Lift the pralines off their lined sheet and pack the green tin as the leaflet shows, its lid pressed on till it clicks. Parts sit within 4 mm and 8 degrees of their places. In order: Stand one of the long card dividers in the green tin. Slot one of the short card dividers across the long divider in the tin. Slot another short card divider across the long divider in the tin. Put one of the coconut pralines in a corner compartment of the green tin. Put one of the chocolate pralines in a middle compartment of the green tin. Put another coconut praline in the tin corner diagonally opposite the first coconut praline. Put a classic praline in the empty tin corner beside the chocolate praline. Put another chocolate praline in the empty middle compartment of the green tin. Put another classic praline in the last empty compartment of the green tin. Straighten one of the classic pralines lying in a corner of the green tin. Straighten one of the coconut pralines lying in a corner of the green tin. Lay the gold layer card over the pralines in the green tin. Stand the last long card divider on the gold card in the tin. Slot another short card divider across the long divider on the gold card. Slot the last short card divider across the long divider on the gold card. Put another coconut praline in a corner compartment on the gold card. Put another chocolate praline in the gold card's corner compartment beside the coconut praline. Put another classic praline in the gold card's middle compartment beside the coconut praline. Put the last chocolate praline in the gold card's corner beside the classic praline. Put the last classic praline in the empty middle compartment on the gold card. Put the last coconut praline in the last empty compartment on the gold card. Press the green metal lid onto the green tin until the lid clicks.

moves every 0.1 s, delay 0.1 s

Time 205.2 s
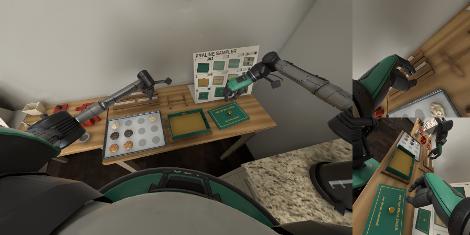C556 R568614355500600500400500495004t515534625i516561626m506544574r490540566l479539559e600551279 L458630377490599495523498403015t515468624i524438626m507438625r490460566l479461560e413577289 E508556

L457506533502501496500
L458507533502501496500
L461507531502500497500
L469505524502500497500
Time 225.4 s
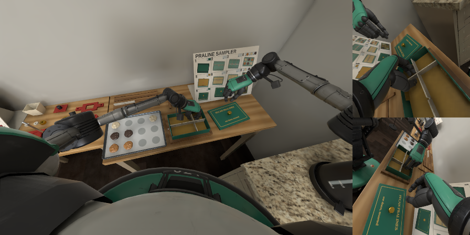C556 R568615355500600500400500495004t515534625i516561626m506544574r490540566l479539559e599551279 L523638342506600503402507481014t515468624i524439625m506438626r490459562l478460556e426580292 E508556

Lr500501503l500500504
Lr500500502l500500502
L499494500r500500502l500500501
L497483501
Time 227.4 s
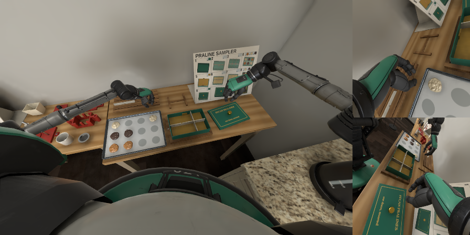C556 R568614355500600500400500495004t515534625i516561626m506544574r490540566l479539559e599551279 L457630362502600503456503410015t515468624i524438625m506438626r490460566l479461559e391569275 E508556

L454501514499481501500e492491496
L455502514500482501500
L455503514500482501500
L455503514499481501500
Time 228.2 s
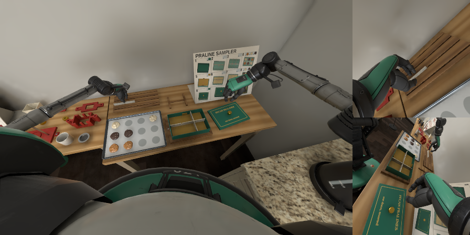C556 R568614355500600500400500495004t515534625i516561626m506544574r490540566l479539559e600551279 L415633375500600500513500401015t515468624i524438625m506438626r490460566l479461559e388565273 E508556

L483501505500493501500
L493500502
L499500500500499500500
hold
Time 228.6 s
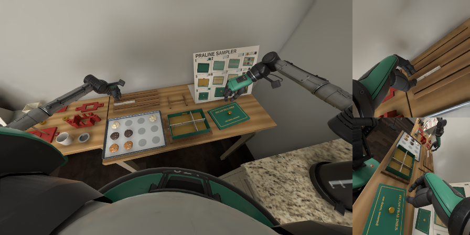C556 R568614355500600500400500495004t515534625i516561626m506544574r490540566l479539559e600551279 L409633377500600500522500402015t515468624i524438625m506438626r490460566l479461559e388566273 E508556

L500499500
hold
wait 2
L500507500
L499514500
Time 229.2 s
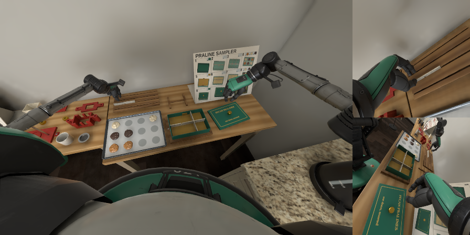C556 R568614355500600500400500495004t515534625i516561626m506544574r490540566l479539559e600551279 L409633377500600500522500402015t515468624i524438625m506438626r490460566l479461559e388566273 E508556

L499518500
L500517500
L500516500
L500513500501500500500
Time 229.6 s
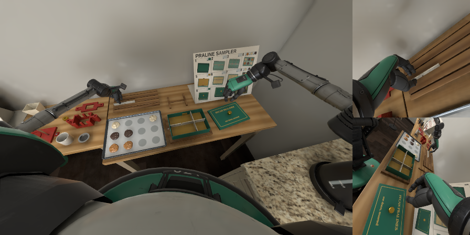C556 R568614355500600500400500495004t515534625i516561626m506544574r490540566l479539559e600551279 L409640377500600500522500402015t515468624i524438625m506438626r490460566l479461559e391569274 E508556

L500508499
hold
L501499500
hold
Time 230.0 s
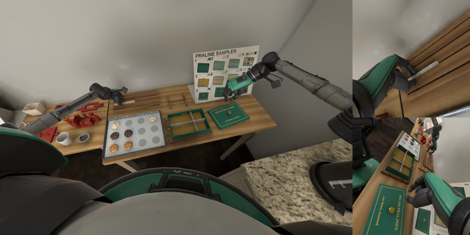C556 R568614355500600500400500495004t515534625i516561626m506544574r490540566l479539559e599551279 L409644377500600500522500402015t515468624i524438625m506438626r490460566l479461559e392570274 E508556

hold
L500500500
Lt500497500i500505500m500506499
hold
Lt500497501i500505500m500506500
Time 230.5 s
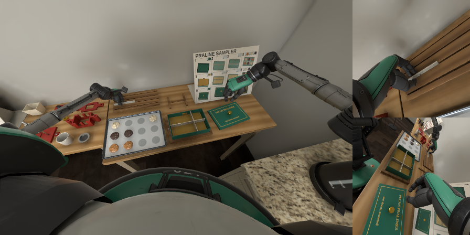C556 R568614355500600500400500495004t515534625i516561626m506544574r490540566l479539559e599551279 L409644377500600500522500402011t515467624i524441625m506441625r490460566l479461559e392570274 E508556

Lt500497500i500505500m500505500
Lt500496500i500505500m500505500
Lt500495500i499505500m500505500
Lt500498500m500501500
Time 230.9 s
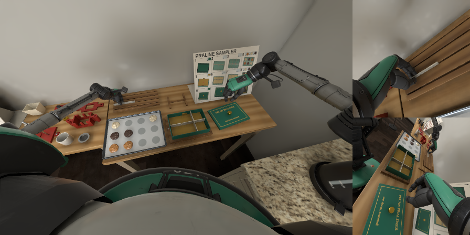C556 R568614355500600500400500495004t515534625i516561626m506544574r490540566l479539559e599551279 L409644377500600500522500402001t515463624i524447626m507447626r490460566l479461559e392570274 E508556

Lt500494498i499503499m499503498r500500499
Lt501488495i499505497m499506496r500500497l501500498
Lt502483493i498508496m499508495
L500493500r500500497l501499497
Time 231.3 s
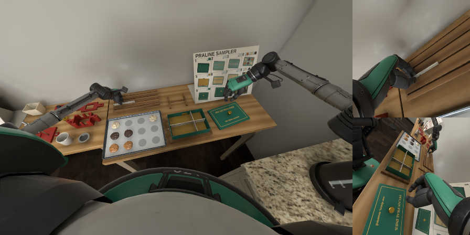C556 R568614355500600500400500495004t515534625i516561626m506544574r490540566l479539559e599551279 L409644377500600500522500402000t515462624i524448625m506448625r490460564l479461558e392570274 E508556

L501482500i498508497m499508496r500500497
L506473497500503500500l501500498
L516469493499510500500r500500497l500500498
L525472490499515499500e487482496
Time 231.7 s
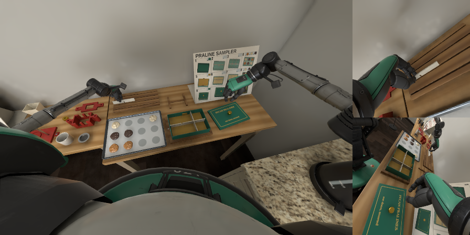C556 R568614355500600500400500495004t515534625i516561626m506544574r490540566l479539559e600551279 L412634375499600500515500401000t515461624i524448625m505448625r490460561l479461555e388566272 E508556

L531478488500517499500t501485495r500499497l500500498
L536486486499518499500
L539494484499519499500r500499498l500499498
L540498484499519499500
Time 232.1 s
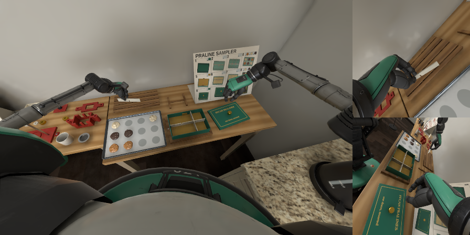C556 R568614355500600500400500495004t515534625i516561626m506544574r490540566l479539559e599551279 L427627370500600500489500401000t515461624i524448625m505448625r490459558l479460553e385562271 E508556

L541500484499519499500
L542500484500519499500t501485494r499499499l500499499
L541500484500518499500
L541500484499518499500
